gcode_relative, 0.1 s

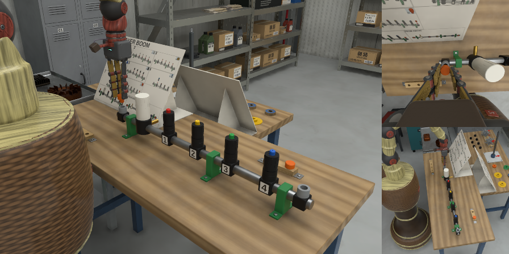R 419 277 146, -1 -1 -100, 21 -98 1, 26. Base. Camera -4 -799 558, 50 75 -43, 83 -55 0

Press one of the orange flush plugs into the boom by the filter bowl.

G91 G1 X-0.1 Y-0.8 Z-1.8 A0.0 B0.0 C0.0 S0.0
